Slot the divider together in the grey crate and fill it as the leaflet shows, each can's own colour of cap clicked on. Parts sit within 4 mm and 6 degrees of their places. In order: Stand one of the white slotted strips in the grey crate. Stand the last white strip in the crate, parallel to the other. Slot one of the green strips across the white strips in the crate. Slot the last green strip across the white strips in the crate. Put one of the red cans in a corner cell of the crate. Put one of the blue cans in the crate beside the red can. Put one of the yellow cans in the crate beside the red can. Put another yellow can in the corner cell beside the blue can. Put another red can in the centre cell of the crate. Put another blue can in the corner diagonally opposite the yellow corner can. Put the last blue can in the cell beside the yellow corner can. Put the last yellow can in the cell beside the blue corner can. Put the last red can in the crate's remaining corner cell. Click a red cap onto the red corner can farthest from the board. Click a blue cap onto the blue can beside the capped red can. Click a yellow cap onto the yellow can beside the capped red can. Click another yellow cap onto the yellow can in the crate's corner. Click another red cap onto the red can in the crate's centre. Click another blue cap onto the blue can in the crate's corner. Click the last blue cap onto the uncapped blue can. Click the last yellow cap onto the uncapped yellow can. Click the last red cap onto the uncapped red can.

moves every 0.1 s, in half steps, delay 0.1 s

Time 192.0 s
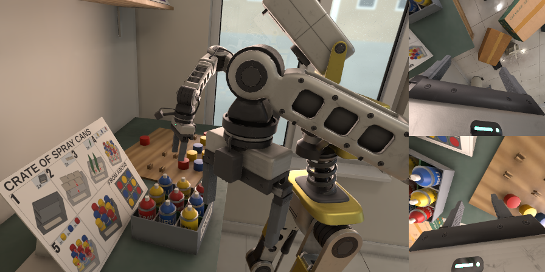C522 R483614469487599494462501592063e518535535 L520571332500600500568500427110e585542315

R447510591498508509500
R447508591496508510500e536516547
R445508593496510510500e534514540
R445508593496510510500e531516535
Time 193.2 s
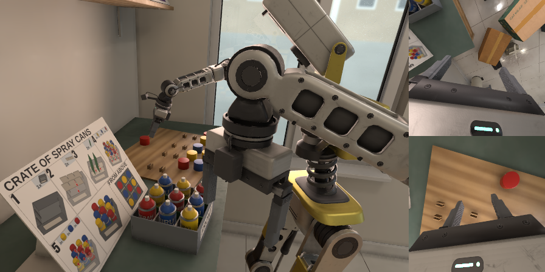C522 R448620532464593493482500598063e534549557 L520570332500600500568500427110e584542315

R453526581499506507500
R459532568500504506500
R473532543
R487528518
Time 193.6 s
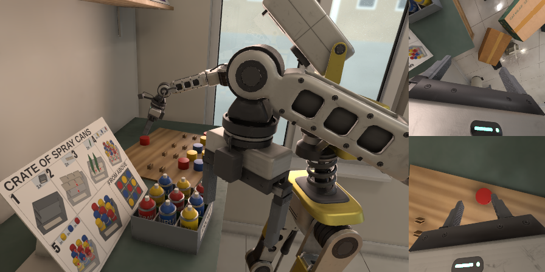C522 R438625550459591494487501599063e529555553 L520571332500600500568500427110e585542315

R496516505
hold
hold
hold
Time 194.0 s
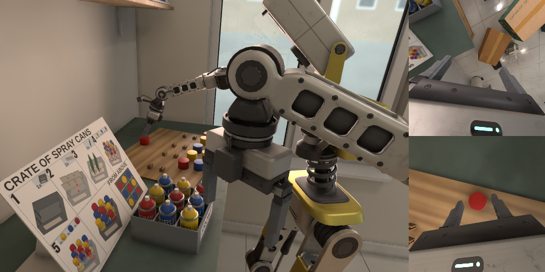C522 R436629552459591494487500599063e528557551 L520571332500600500568500427110e585542315

hold
R498510499
R497524497
R497540497
R498546499
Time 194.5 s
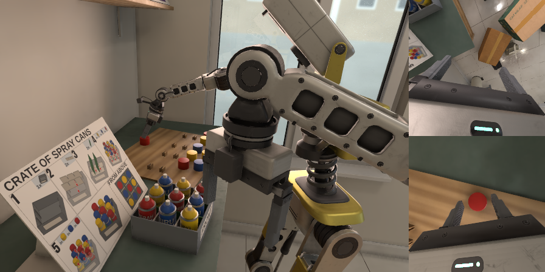C522 R436633552459591494487500599063e526560550 L520571332500600500568500427110e584542315

R498538499
R500524500
R500510500
hold
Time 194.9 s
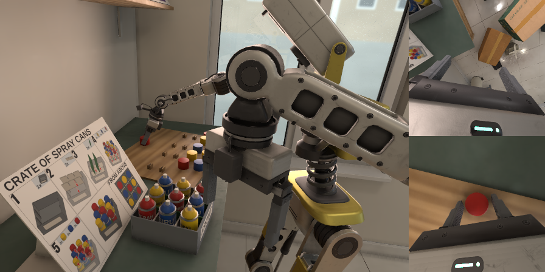C522 R436640552459591494487500599063e525563548 L520571332500600500568500427110e584542315

R500500500
R501500498502500501468
hold
hold
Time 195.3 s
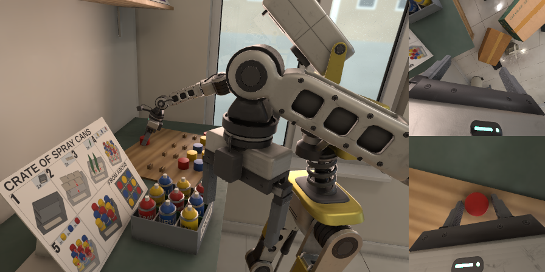C522 R436640552459591495487500599060e525563549 L520571332500600500568500427110e584542315

hold
hold
hold
R500482500498500499490
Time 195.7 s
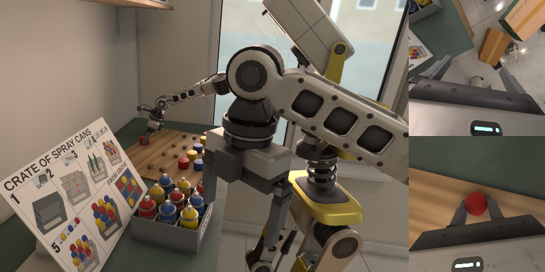C522 R436640552458591495487500599042e525563549 L520571332500600500568500427110e584542315

R500462497e503472505
R505442476500498500500e512458516
R512432447e520454523
R519446421500496500500e517460514
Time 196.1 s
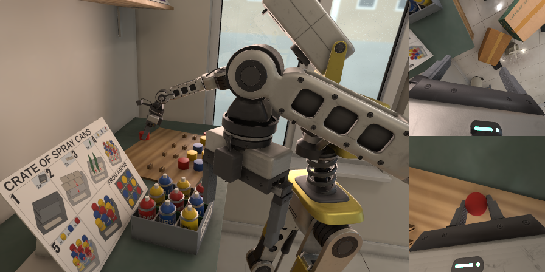C522 R437630548458591494486500599042e527557551 L520571332500600500568500427110e585542315

R523468403500494500500
R524480396500492500500
R526482395498490499500
R524482394498490499500
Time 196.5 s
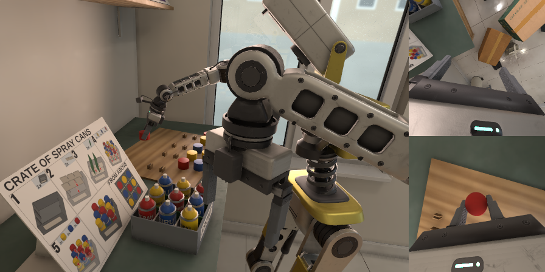C522 R441623527458591493481500598042e529550553 L520571332500600500568500427110e585542315

R524480394500490500500
R524482394500490500500e477480475
R524482394498492499500e474478469
R526482395498492499500e472482465
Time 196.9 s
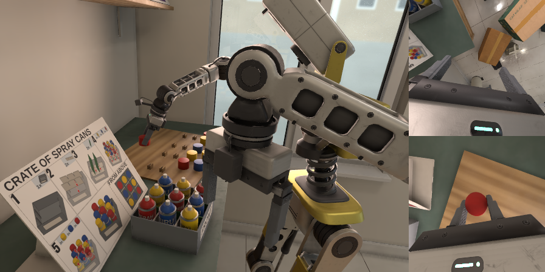C522 R447619503459591489474500597042e526546549 L520570332500600500568500427110e585542315

R526482395500490500500e473484463
R526482395500490500500e470482455
R524480394498490499500e468480448
R524482394498490499500
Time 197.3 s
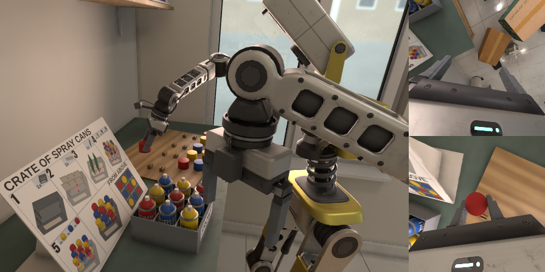C522 R453614477461591486467500594042e518541537 L520571332500600500568500427110e585542315

R526482395500490500500
R526482395500490500500
R526482395499490502500
R526482395499492502500e477484426
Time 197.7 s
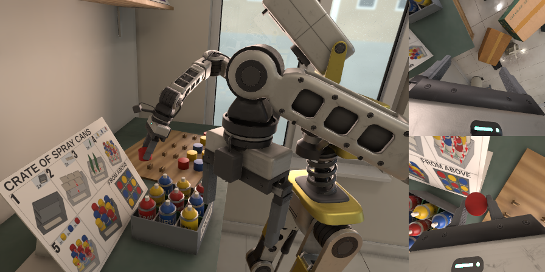C522 R458610453462591483460500592042e511539524 L520571332500600500568500427110e585542315

R524480394500492500500
R524480394500490500500
R526484395498490499500
R524482396497492500500
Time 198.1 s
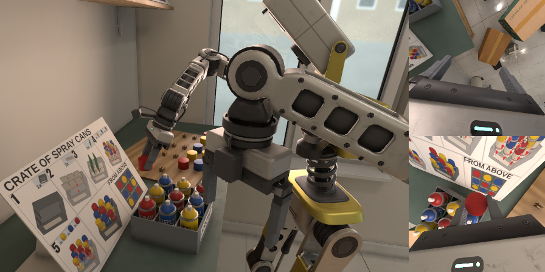C522 R463607433463591481454500589042e508536510 L520571332500600500568500427110e585542315

R524484396500492500500
R523490401500494500500e503500412
R522494411499496502500e507500419
R514502438
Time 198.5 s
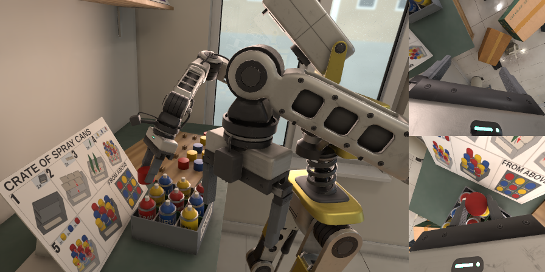C522 R468604410464591479450501587042e507537492 L520571332500600500569500427110e585542315

R509508465
R503508484
hold
hold
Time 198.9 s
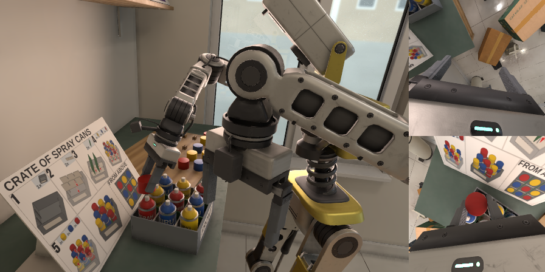C522 R470605403464591478450501586042e508538483 L520571332500600500568500427110e585542315

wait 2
R499516502501500498500
R499530502
R498542499502500501500
R500544500502500501500
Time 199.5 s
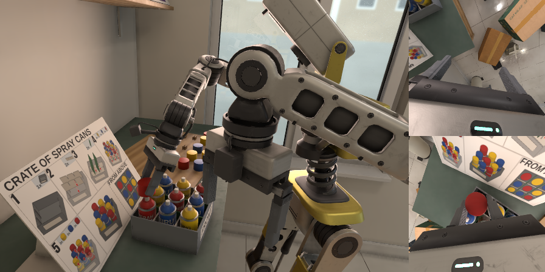C522 R469608403464591479450501586042e508540482 L520571332500600500568500427110e585542315

R501536498
R500526500
R500518500
R498514499
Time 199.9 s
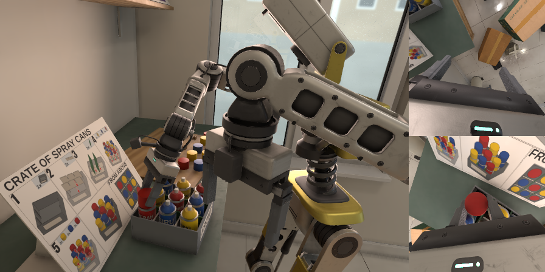C522 R469616403464591479450500586045e507544481 L520571332500600500568500427110e585542315

R497520500
R497524500
R497526500
R496528499
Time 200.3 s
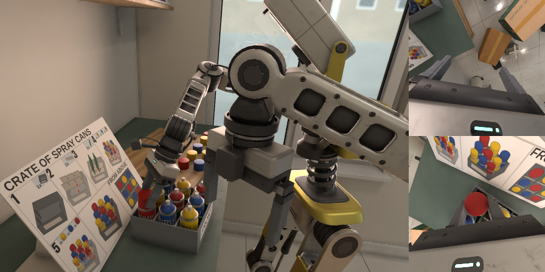C522 R469617403463591479450500586045e507545481 L520570333500600500568500427110e585542315

hold
hold
R497522500
R499514502
R499508502
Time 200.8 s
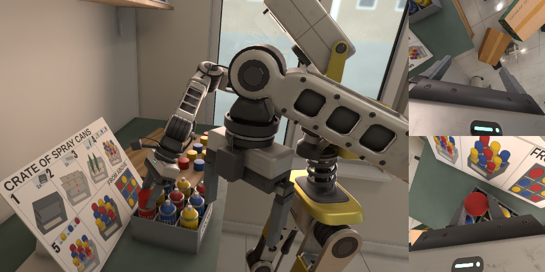C522 R469617403463591479450500586046e507545481 L520571332500600500569500427110e585542315

R499504502
hold
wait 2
R499504502500500500510
hold
